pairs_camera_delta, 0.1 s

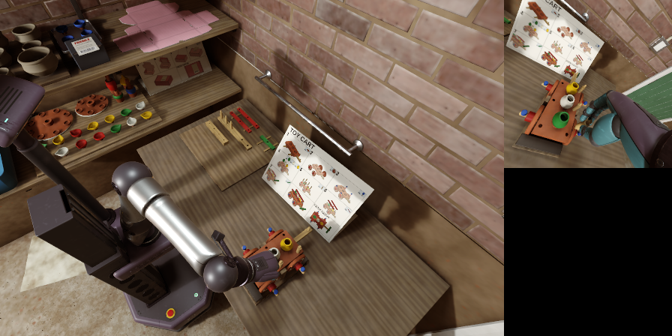R 31 303 794, 2 58 82, 90 -37 24, 5, tips 16 35 124, 24 55 126, 6 56 125, -10 43 56, -22 41 51. Base. Camera 1865, -1 -59 -81

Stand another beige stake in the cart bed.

position x=+1 y=+31 z=+24 rotation rx=-0.2 ry=+0.5 rz=-0.4 grip=-5 thumb thumb_x=+2 thumb_y=+11 thumb_z=-3 index index_x=-2 index_y=-7 index_z=-3 middle middle_x=+0 middle_y=-4 middle_z=-2 ring ring_x=+0 ring_y=-1 ring_z=+0 little little_x=+1 little_y=-1 little_z=+1 | base forward=+0 left=+0 turn_left=+0.0
